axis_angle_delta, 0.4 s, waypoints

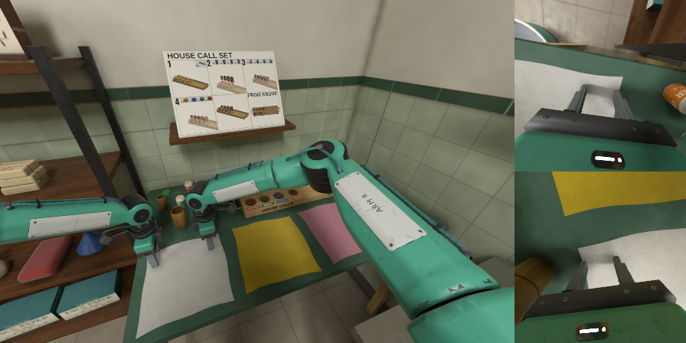R 640 21 838, 0 0 -100, -100 -8 0, 50. L 621 200 838, -1 0 -100, 100 8 -1, 50. Base. Head -15 32. Camera 143 -22 1427, 82 -22 -53, -26 -97 0

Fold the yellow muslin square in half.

right position: 0.0 0.0 -0.5
left position: 0.0 0.0 -0.5
base: 0.0 0.0 0.0
